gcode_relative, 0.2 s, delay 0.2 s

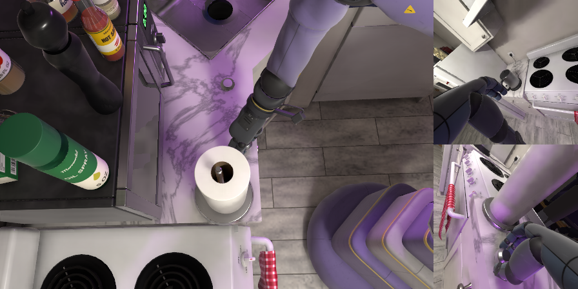R 254 -599 21, -1 -1 -100, 100 -7 -1, 24, tips 17 21 105, 26 61 107, 7 61 107. L 436 -49 511, 0 0 -100, -100 0 0, 83, tips 17 11 104, 26 -92 107, 7 -92 107. Camera 458 -449 800, -18 -25 -95, -69 72 -5

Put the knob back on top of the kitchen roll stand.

T1 G91 G1 X0.3 Y-0.7 Z25.1 A0.0 B0.0 C0.0 S9.9
